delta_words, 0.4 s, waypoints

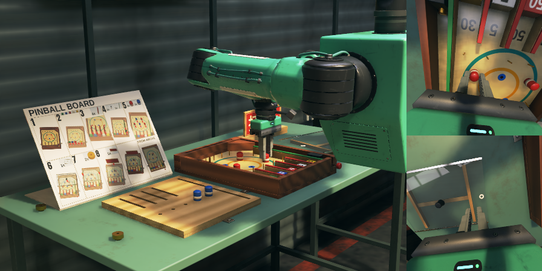R 379 420 2005, 0 100 0, -82 0 -58, 14. L 196 492 1767, 0 100 0, -68 0 -73, 23. Base. Camera 519, -1 23 97, 100 2 0

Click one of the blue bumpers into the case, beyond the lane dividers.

R right 0 L up 4 tipaway 0 open 9 B500500500
